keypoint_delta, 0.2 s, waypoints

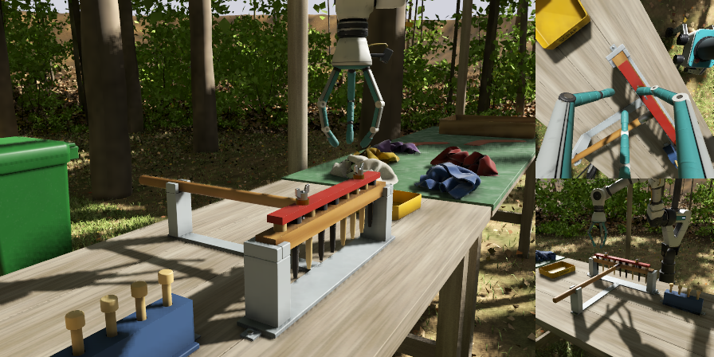R 167 133 971, 0 100 0, -18 0 -98, 49, tips 0 -29 200, 28 16 200, -27 16 200. Base. Camera 369, 0 21 98, 100 1 0

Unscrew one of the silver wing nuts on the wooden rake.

R509510479492501482507501518t500506500i489494500m511494500 B500500500
